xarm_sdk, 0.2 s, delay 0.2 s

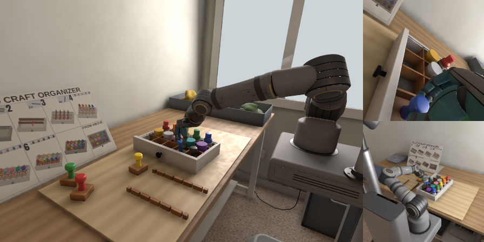R 489 213 85, 3 -1 -100, 85 -52 3, 22, tips 12 22 104, 18 57 105, 3 57 105. Base. Camera 123 840 421, 48 -82 -32, -86 -52 4
arm.set_servo_cartesian([488.5, 213.2, 85.0, 178.2, -0.4, 58.8])
arm.set_gripper_position(237)
arm.move_thumb(12.1, 22.4, 104.0)
arm.move_index(17.7, 57.4, 105.2)
arm.move_middle(3.1, 57.5, 104.5)
base.move(0.0, 0.0, 0.0)

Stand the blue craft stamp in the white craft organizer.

arm.set_servo_cartesian([488.0, 213.2, 76.2, 178.2, -0.5, 58.9])
arm.set_gripper_position(80)
arm.move_thumb(14.4, 39.5, 99.0)
arm.move_index(17.4, 45.5, 102.2)
arm.move_middle(3.5, 53.6, 103.5)
